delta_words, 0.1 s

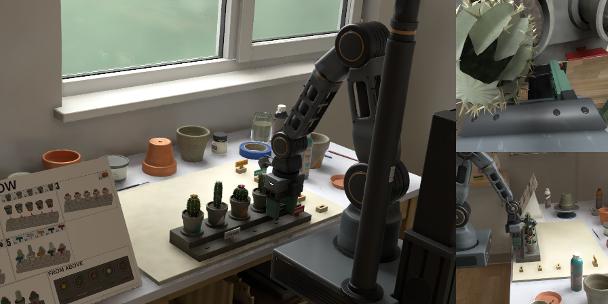R 192 772 1645, -2 100 2, 75 0 66, 51. Base. Camera 846, 2 35 94, 100 -7 0

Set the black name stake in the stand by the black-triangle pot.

R down 1 close 10 B500500500
